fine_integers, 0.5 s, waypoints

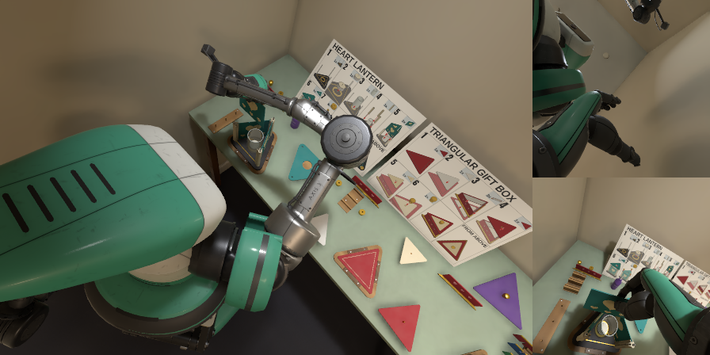R 526 -77 251, 15 3 -99, 69 -72 8, 0, tips 15 42 124, 17 54 125, 6 45 63, -10 43 56, -22 42 51. L 223 304 240, 53 65 54, 3 62 -78, 96, tips 15 12 123, 21 -106 124, 4 -106 125, -13 -107 122, -28 -104 102. Base. Camera -22 -181 945, 40 0 -92, 23 -97 10
52601,-7741,25149,28755,11670,2412,0,1520,4182,12374,1746,5354,12507,615,4463,6309,-1009,4330,5562,-2201,4208,5065,22266,30447,24010,-8643,5076,-2785,9600,1508,1204,12307,2109,-10571,12422,398,-10625,12529,-1252,-10688,12155,-2812,-10444,10218,0,0,0

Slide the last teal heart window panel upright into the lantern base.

46336,-8178,23949,28713,11607,1944,0,1705,5207,11993,1854,4242,12085,613,4409,6328,-1042,4273,5567,-2120,4091,5204,22231,30420,24022,-8705,5115,-2837,9600,1505,1196,12309,2110,-10567,12423,397,-10620,12530,-1255,-10689,12155,-2813,-10441,10220,38,19,-6
